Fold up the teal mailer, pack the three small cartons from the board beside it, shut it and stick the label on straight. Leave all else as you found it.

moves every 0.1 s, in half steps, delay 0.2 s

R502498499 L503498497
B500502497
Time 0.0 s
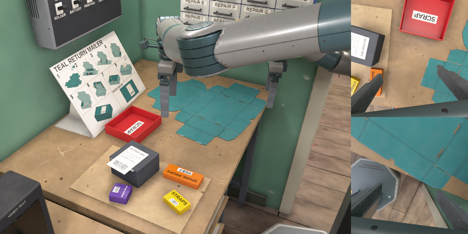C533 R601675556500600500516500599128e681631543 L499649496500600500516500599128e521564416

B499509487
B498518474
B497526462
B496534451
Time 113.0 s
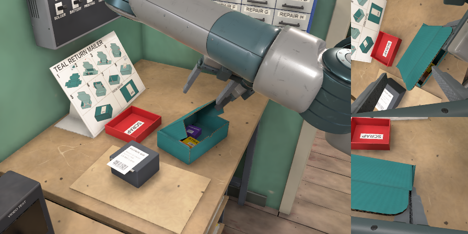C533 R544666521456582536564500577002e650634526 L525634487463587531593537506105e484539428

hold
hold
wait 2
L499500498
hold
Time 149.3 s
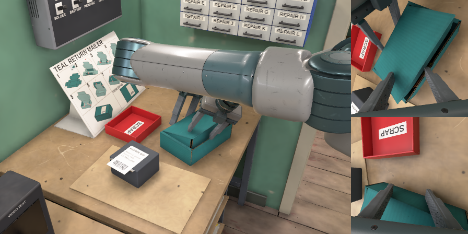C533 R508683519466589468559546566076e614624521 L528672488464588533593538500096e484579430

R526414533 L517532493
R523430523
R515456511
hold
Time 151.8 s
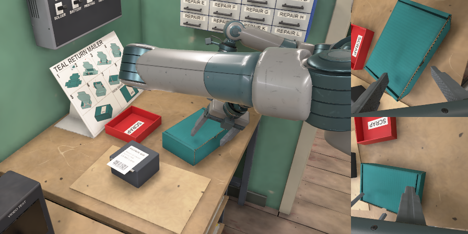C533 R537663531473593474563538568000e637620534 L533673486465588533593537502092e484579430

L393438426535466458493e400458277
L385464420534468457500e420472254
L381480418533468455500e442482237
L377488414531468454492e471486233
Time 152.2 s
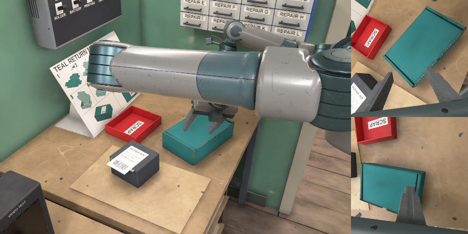C533 R537663530473593474563538568000e637621534 L518660476476587543596515523078e467572397

L373492412530466450500e497486239
L369494408529466448493e519478257
L364496406528466444500
L379494417525470449492
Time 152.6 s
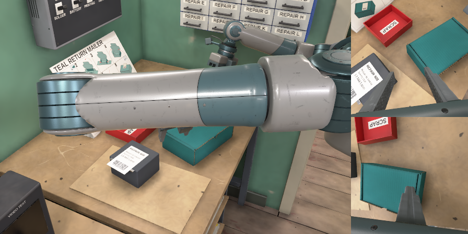C533 R537663530473593474563537568000e637620534 L495658461492583556589480542063e464569355

L403492438520476459500
L431492457513482470500
L444494467510486475500
L451496468507488478500
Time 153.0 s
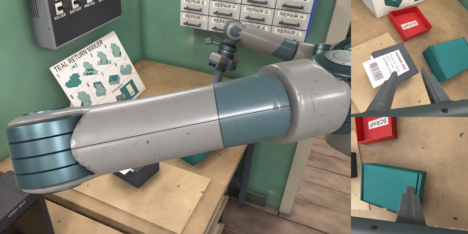C533 R537663530473593474563537568000e637621534 L479658450503577564575456550055e469564332

L451498468507488478493
L457512472507488478500e511520479
L462530475507488475500e510544484
L467546478507488472500
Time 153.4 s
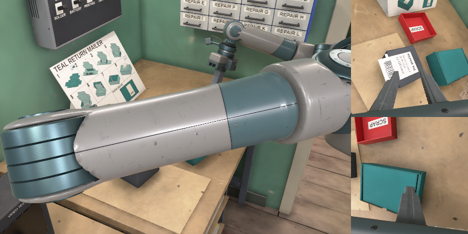C533 R537663530473593474563537568000e637620534 L470658445508573567565444553048e471563327

L469552480508488469496
L478558487508486469500
L489564494509486468500
L499554498507490475500
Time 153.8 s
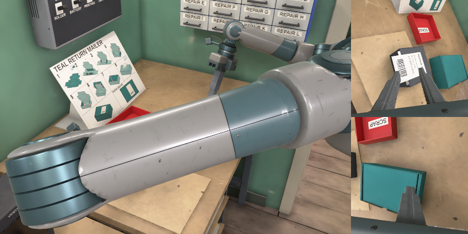C533 R537663530473593474563537568000e637620534 L464666441515569571551433554044e473572325

L503534500
hold
hold
L503498500500498500500
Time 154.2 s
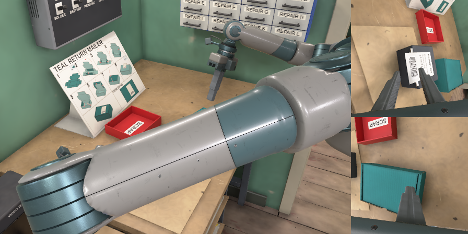C533 R537663530473593474563537568000e637620534 L463674441520564574539425554044e473579327

hold
hold
L507498517
L512498535
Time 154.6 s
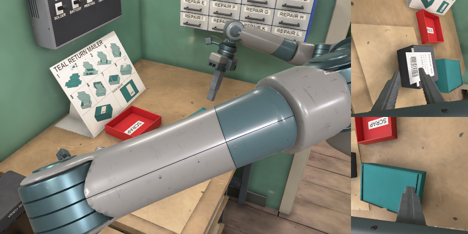C533 R537663530473593474563537568000e637620534 L463674441520564574538425554044e473579327

L514498543
L512496538498500501496
L507490523
L502484509500500500489
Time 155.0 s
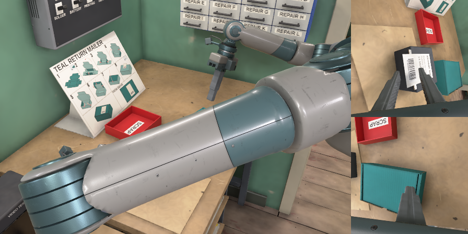C533 R537663530473593474563537568000e637620534 L465674447520564574538425554040e472580331

L502480499
L503478500500500500485
L502480499
L502486499
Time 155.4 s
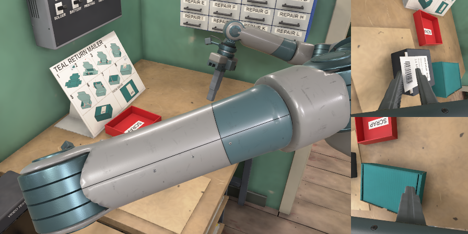C533 R537663530473593474563537568000e637620534 L464672447520564574538426555014e471579331

hold
hold
hold
L503498497500500500486
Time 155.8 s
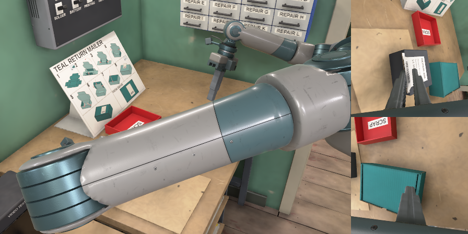C533 R537663530473593474563537568000e637620534 L464670447520565573538426555014e471578330

hold
hold
hold
hold
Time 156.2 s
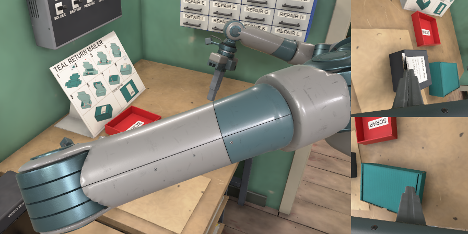C533 R537663530473593474563537568000e637620534 L464670447520565574538426555000e471578330

hold
L502494499
L504474502
L507452508
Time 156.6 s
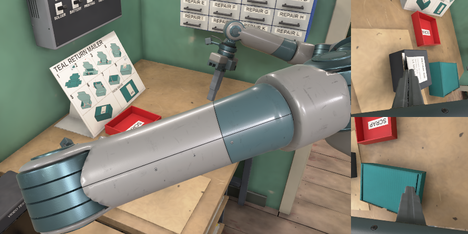C533 R537663530473593474563537568000e637620534 L464670447520565574538426555000e471578330

L512436514
L517430520
L520432523
L520434525
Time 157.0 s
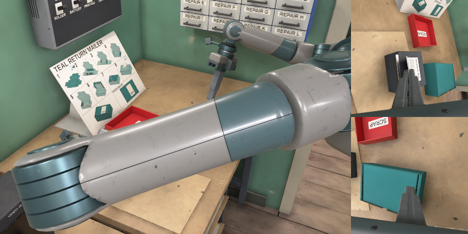C533 R537663530473593474563537568000e637620534 L465662449520565574538426555000e471573329

L517442522
L515454517
L511470509
hold
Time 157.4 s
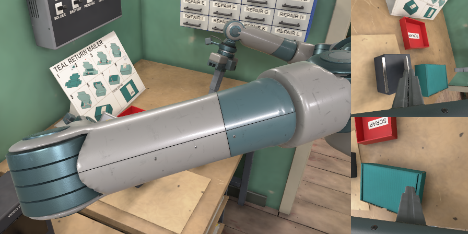C533 R537663530473593474563537568000e637620534 L468652452520565573538426555000e471568329

L505492503
hold
hold
hold
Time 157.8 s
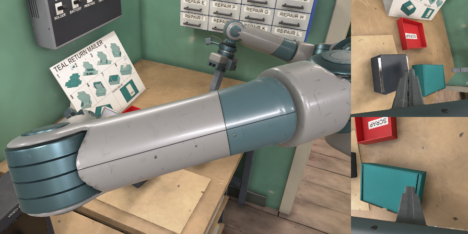C533 R537663530473593474563537568000e637620534 L468651453520565573538426555000e470568329

hold
hold
L506496500
hold
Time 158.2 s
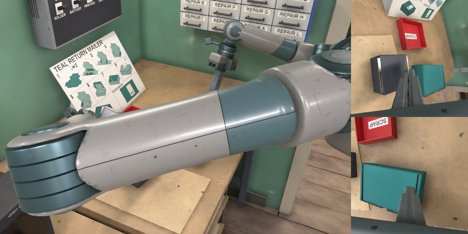C533 R537663530473593474563537568000e637620534 L468651453520565573538426555000e470568329

hold
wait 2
Le502512499
hold
Le505528496
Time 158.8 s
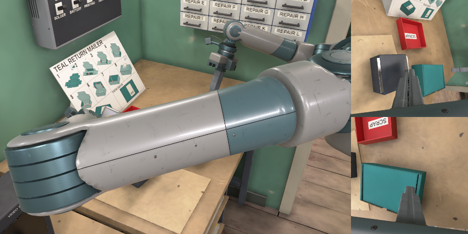C533 R537663530473593474563537568000e637620534 L469651453520565573538426555000e471568329

Le506530492
Le508536491
Le508534493
Le508532493
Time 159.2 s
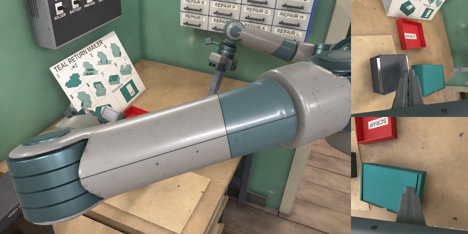C533 R537663530473593474563537568000e637620534 L469651453520565573538426555000e472572327

Le508532493
Le508530493
Le509536495
hold
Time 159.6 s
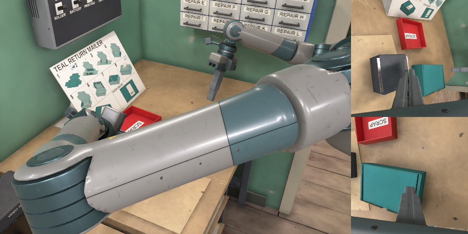C533 R537663530473593474563537568000e637621534 L469651453520565573538426555000e473577326

Le509536498
Le510538496
Le511544498
Le511540498
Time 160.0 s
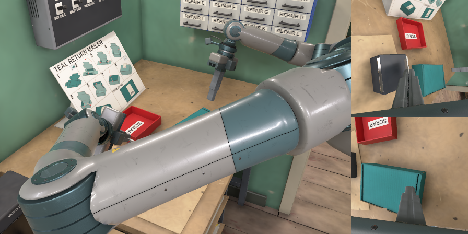C533 R537663530473593474563537568000e637620534 L469651453520565573538426555000e475582324

Le511540498
Le513540497
Le514544498
Le514544501
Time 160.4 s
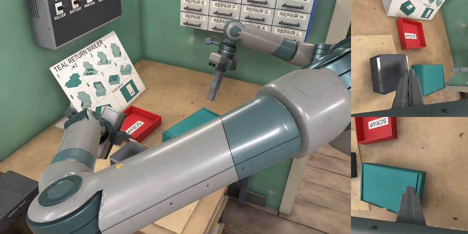C533 R537663530473593474563537568000e637620534 L469651453520565573538426555000e477588323

Le517550501
Le518552503
Le521558503
L503498500e522560507
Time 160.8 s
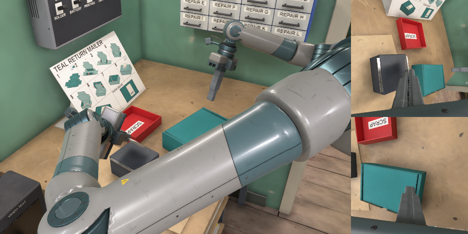C533 R537663530473593474563537568000e637620534 L469651453520565573538426555000e479595323

Le524562509
Le526566512
Le529570515
Le533574519
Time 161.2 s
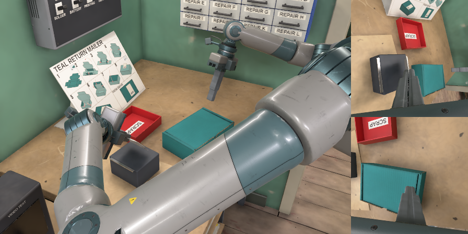C533 R537663530473593474563537568000e637620534 L469651453520565573538426555000e483604323

Le534576523
Le538578528
Le540580534
Le540580539
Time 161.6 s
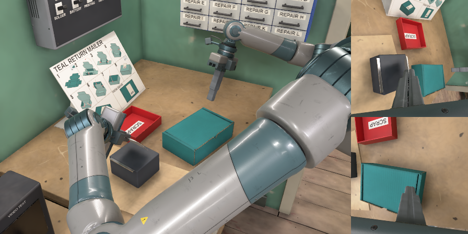C533 R537663530473593474563537568000e637620534 L469651453520565574538426555000e489616326

L503498500e542580545
Le542578551
Le544576557
L516500512497490500500e541566552
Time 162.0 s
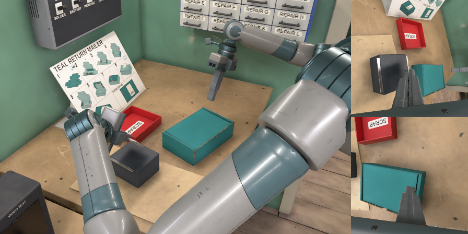C533 R537663530473593474563537568000e637620534 L469651453520565574538426555000e496628332

L536502532492476499500e535554549
L555500550486464499500e529546549
L564500561486456499500
L567498564486452499500
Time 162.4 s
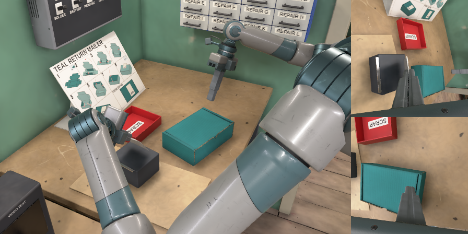C533 R537663530473593474563537568000e637620534 L471652456515567573534427559000e502638339

L567498564489450499500
L567498564490450501500
L567496564493450501500
L568498565493450501500
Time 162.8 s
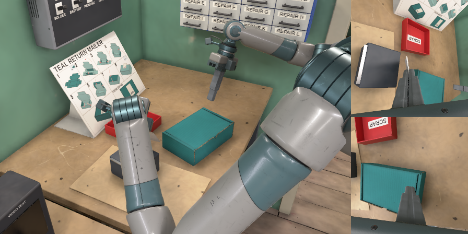C533 R537663530473593474563537568000e637620534 L482652466497572569516432572000e508646351

L567498564496450501500
L567498564497450503500
L567498564498450504500
L568498563498450504500
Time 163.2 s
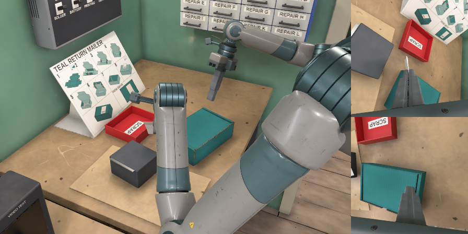C533 R537663530473593474563537568000e637620534 L493652477478575563495435576000e518654370

L568498563501450504500
L567498561502450506500e593514618
L565500562504450507500e592508611
L565500562505450509500e592500605
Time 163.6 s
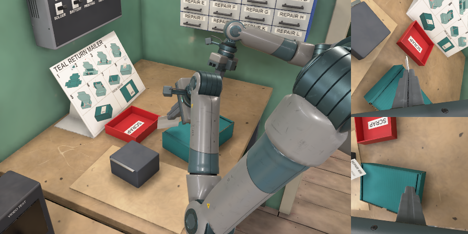C533 R537663530473593474563537568000e637620534 L505653488458574552473435571000e533659390

L565498562506450510500e594494601
L567498561509450511500e593488594
L567498561509452511500e582480590
L560498554509458511500e553474579
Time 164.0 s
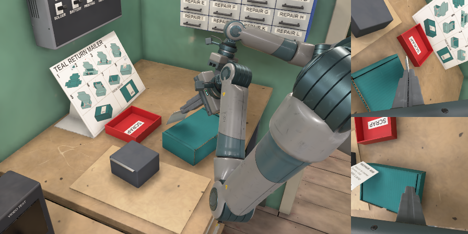C533 R538663530473593474563537568000e637620534 L515653499441571540458431559000e549659406

L550496544509466511500e522472568
L534496529507476508500e501476547
hold
hold
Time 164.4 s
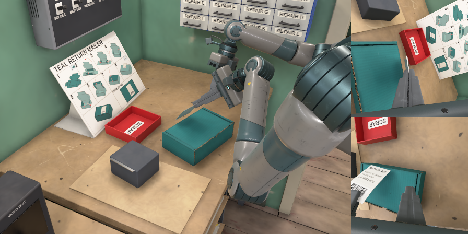C533 R538663531473593474563538568000e637620534 L524653507431566530451427547000e555655417

hold
hold
hold
hold
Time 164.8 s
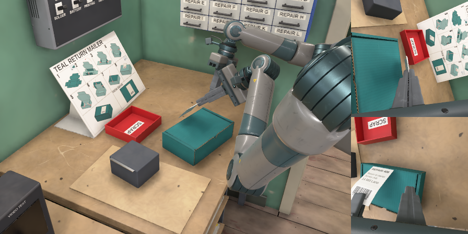C533 R538663530473593474563538568000e637620534 L525653508429565528450426545000e555654419

hold
L497500497
L496500495
hold
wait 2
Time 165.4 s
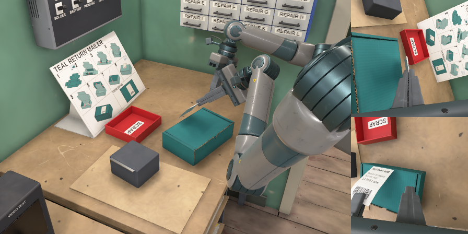C533 R538663531473593474563538568000e637620534 L525653508429565528450426545000e555654419

L505518490
L511536485
L521546476
L529544472e514520464
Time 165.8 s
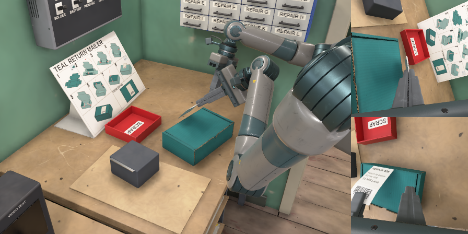C533 R538663531473593474563538568000e637620534 L526657507429565528450426545000e556655417

L533544468
L533546468
L530550471
L526550475e529518461
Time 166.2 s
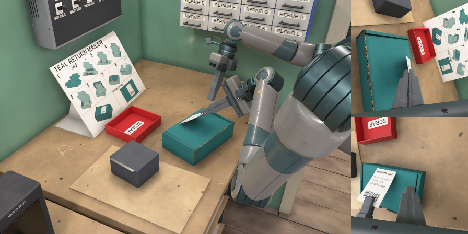C533 R538663530473593474563538568000e637620534 L530663503429565528450426545000e559658410

L518546481e528516468
L512538487e519512476
L506524492
hold
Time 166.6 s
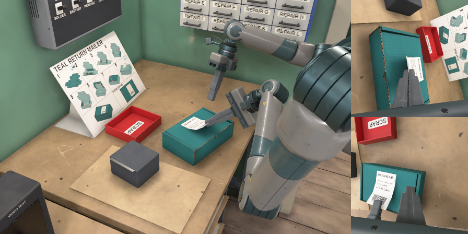C533 R538663530473593474563538568000e637620534 L533671500429565528450426545000e563661405

hold
hold
hold
L500498497
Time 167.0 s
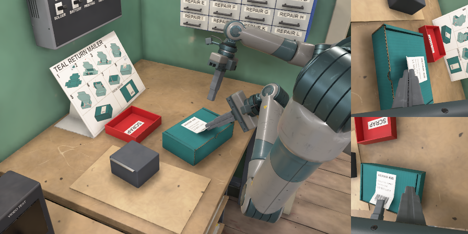C533 R538663531473593474563538568000e637620534 L534673499429565528450426545000e563662404

hold
R486502481
R461510452
R434518422500498500500
R418522407
R421534410
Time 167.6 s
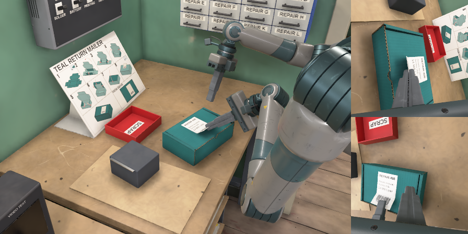C533 R534664527473593473563538568000e632622531 L534673499429565528450426545000e563662404

R436556423503498500500
R455566446
R477558467
R491538487
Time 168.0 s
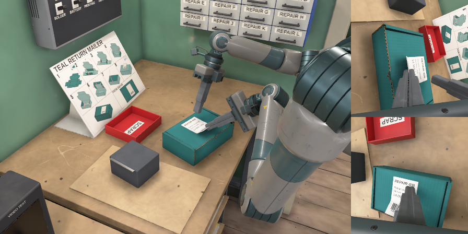C533 R522671513474593473562537569000e622626524 L534673499429565528450426545000e563662404

hold
L502498499500500500510
L502498499502500499509
L509494495
